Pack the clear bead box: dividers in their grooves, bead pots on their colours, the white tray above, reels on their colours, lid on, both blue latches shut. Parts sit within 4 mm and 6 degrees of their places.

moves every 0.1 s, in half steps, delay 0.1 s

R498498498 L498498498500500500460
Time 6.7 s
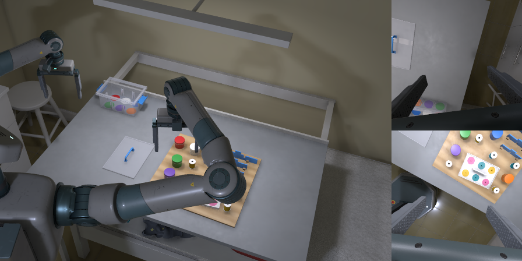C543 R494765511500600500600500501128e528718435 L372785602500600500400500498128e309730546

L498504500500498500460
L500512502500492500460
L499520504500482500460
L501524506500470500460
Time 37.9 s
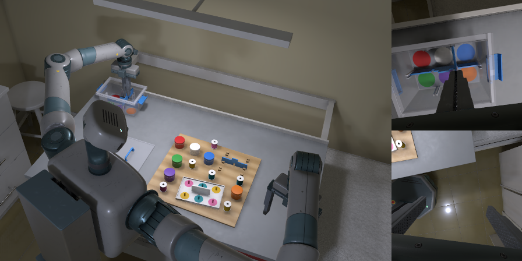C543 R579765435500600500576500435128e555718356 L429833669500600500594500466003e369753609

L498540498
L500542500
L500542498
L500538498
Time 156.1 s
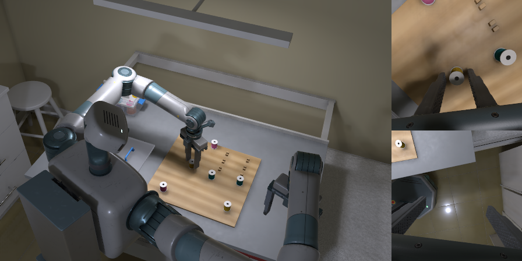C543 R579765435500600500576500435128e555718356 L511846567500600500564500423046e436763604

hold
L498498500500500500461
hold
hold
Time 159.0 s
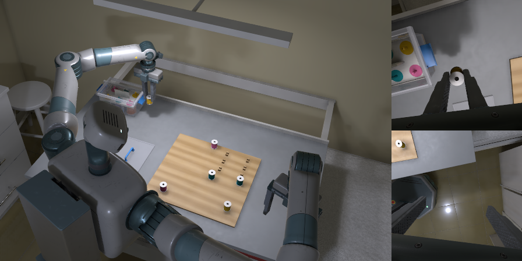C543 R579765435500600500576500435128e555718356 L457820647500600499590499456028e380752611

L416498621502484500500
L421498612502486500500
L432498597
L447498573
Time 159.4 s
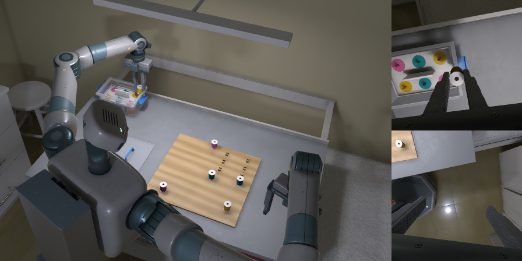C543 R579765435500600500576500435128e555718356 L444820666501600499593499464028e379752611

L464498552502498502500
L480498527
L490498513
hold
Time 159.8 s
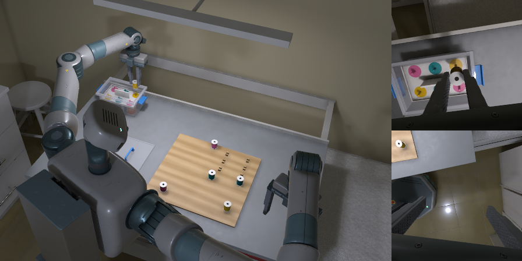C543 R579765436500600500576500435128e555718356 L438820675500600499594500465028e381752611

hold
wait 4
L501498496
hold
hold
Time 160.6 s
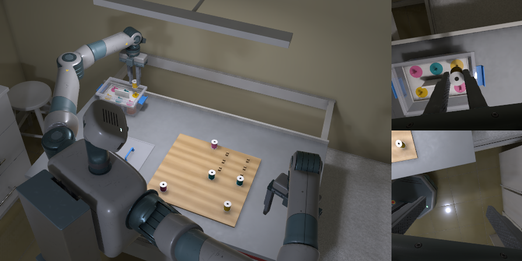C543 R579765435500600500576500435128e555718356 L438820675500600500594500465028e382752611

hold
hold
L498512500500500498500
L498526500
L496544499
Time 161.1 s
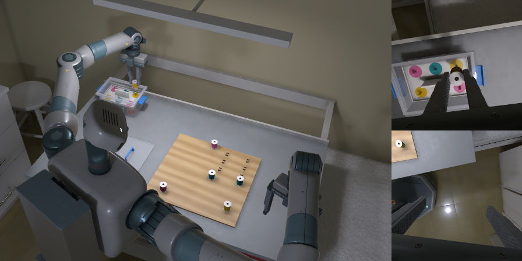C543 R579765435500600500576500435128e555718356 L438820675500600500594500465028e382753611

L498552500
L498552498
L498548498
L498540498
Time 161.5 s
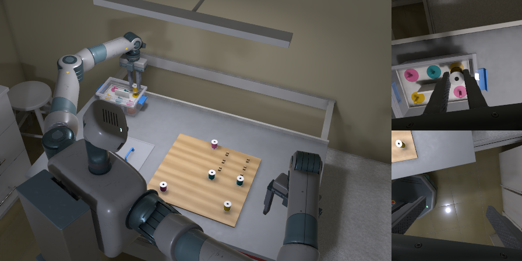C543 R579765435500600500576500435128e555718356 L438828675500600500594500465028e381756611

L498530498
L498518498
hold
hold
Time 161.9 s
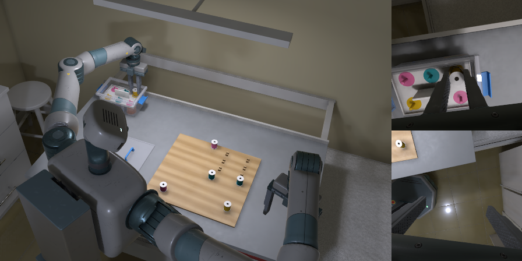C543 R579765435500600500576500435128e555718356 L438834675500600500594500465028e381759611

hold
hold
L498500498500500500510
L498500498500500500508
hold
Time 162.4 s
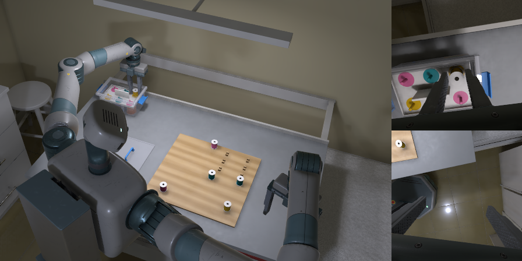C543 R579765435500600500576500435128e555718356 L438834675500600500594500465037e381759611

L498498500
L498496500
L498484500
L500468498
L500444498
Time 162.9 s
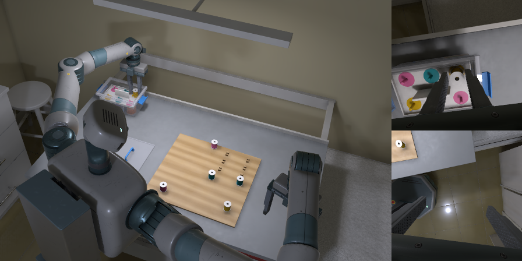C543 R579765435500600500576500435128e555718356 L438833675500600500594500465036e381759611

L503426496500500500510
L512432484
L527450467
L551474443500500500500e502482498
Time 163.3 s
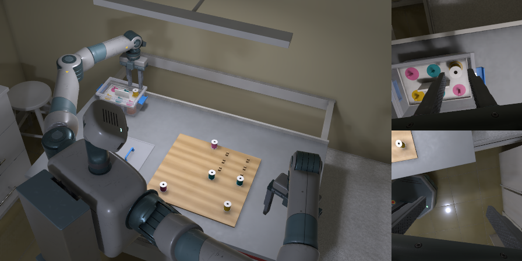C543 R579765435500600500576500435128e555718356 L439823674500600500594500465046e381755611

L572488419e510486501
L588498403e514490500
L596502392
L598506391
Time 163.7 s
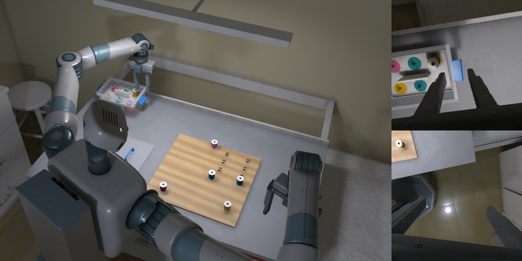C543 R579765435500600500576500435128e555718356 L451822662500600501594500465046e381752611

L601506389
L601508389
L601510389
L601510389
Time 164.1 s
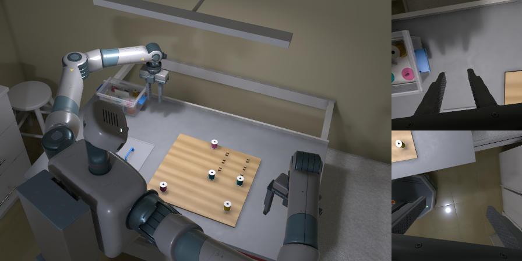C543 R579765435500600500576500435128e555718356 L467823645500600501594500465046e387752612

L601510389e575500501
L601510389e583494498
L601510389
L599510389
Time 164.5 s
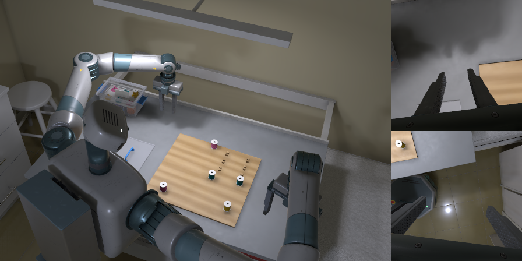C543 R579765435500600500576500435128e555718356 L483825628500600500594500465046e398752612

L599510389
L601510389
L600510391
L600510391
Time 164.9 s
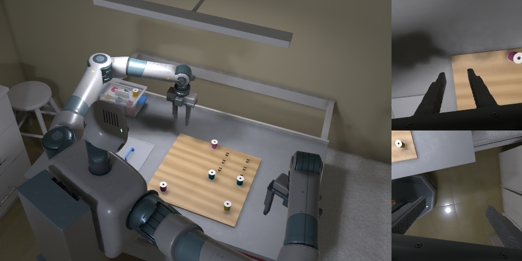C543 R579765435500600500576500435128e555718356 L499827611500600500594500465046e412752610

L598510391
L598510391
L598510391
L598510391e618504450
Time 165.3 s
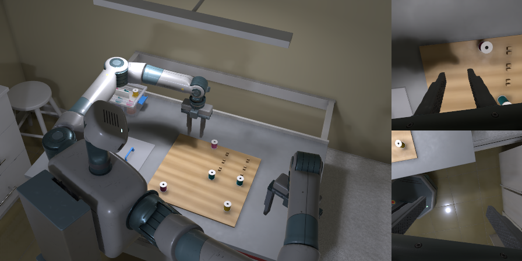C543 R579765435500600500576500435128e555718356 L516828594500600500594500465046e429753606

L601510389
L600510391
L598510391
L598510391
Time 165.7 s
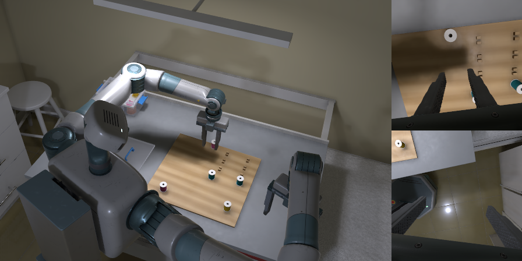C543 R579765435500600500576500435128e555718356 L532830576500600500594500465046e447754598

L598508391
L599508389
L598508391
L589508400
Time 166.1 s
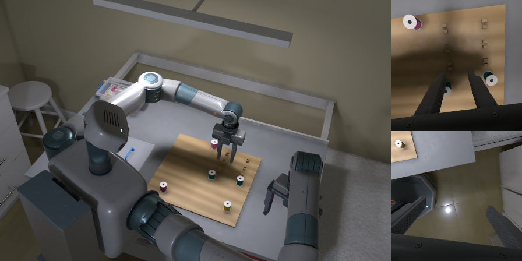C543 R579765435500600500576500435128e555718356 L548832559500600500594500465046e465756586

L579508412
L558506433
L539502455
L520500475
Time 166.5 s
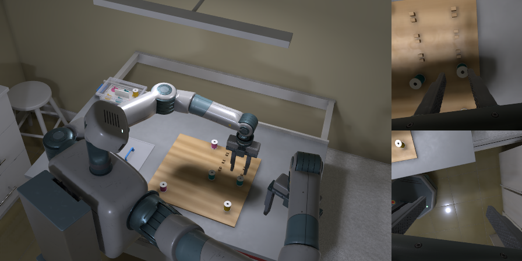C543 R579766435500600500576500435128e555718356 L561834546500600500594500465046e478758572

hold
hold
hold
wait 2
L498498500
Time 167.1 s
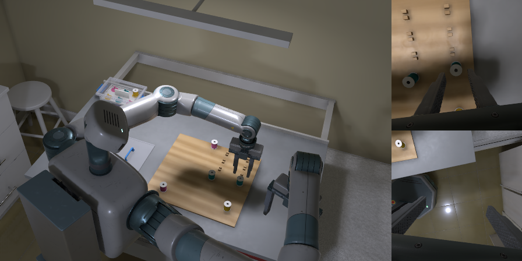C543 R579765435500600500576500435128e555718356 L563834544500600500594500465046e481758569

hold
L496498501
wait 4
L498510502
L496526501
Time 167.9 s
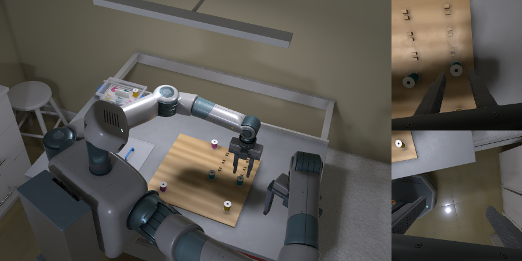C543 R579765435500600500576500435128e555718356 L563834544500600500594500465046e481758569

L496548501
L496560501
L498556502
L498542500
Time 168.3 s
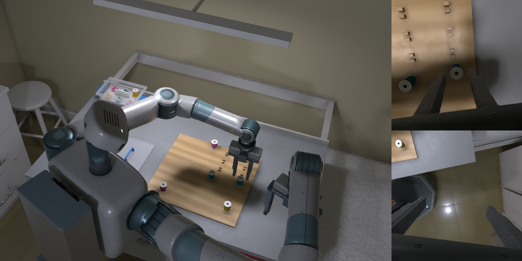C543 R579765435500600500576500435128e555718356 L562840544500600500594500465046e481762569

L498524498
hold
hold
L496498501500500500493
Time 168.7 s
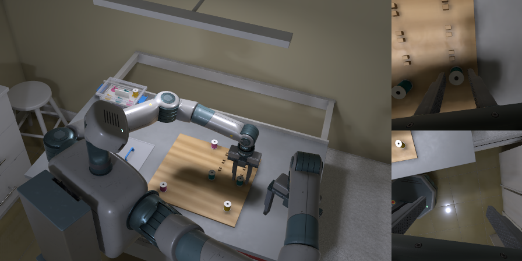C543 R579765435500600500576500435128e555718356 L563846544500600500594500465046e481765568

hold
hold
hold
L498498500500500500461
